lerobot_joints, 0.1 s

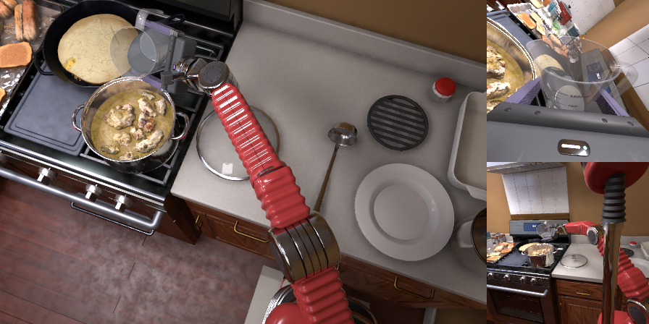R joints -43 45 57 74 29 53, 616 736 244, 29 90 -32, 74 0 67, 116. Camera 118 287 1123, 31 11 -94, 33 -94 0
{"j1.pos": -43.4, "j2.pos": 45.3, "j3.pos": 57.1, "j4.pos": 74.2, "j5.pos": 28.7, "j6.pos": 52.9, "grip.pos": 91}

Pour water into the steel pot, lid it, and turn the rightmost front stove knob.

{"j1.pos": -43.9, "j2.pos": 44.4, "j3.pos": 60.0, "j4.pos": 81.7, "j5.pos": 25.4, "j6.pos": 38.5, "grip.pos": 83}
